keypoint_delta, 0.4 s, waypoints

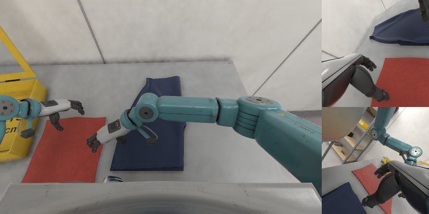R -182 505 154, -28 95 -11, -91 -30 -28, 78, tips 15 2 125, 21 96 126, 4 93 125. L -361 520 264, -4 100 -5, -58 -6 -81, 80, tips 15 1 125, 21 -94 125, 4 -94 125. Base. Head 0 58. Camera 603, 0 85 53, 100 0 0

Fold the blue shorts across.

R552484541510498494508512543t500504500i500497499m500497500 L530487527510504508499498503t500498500i500502500m500502500 B500500500
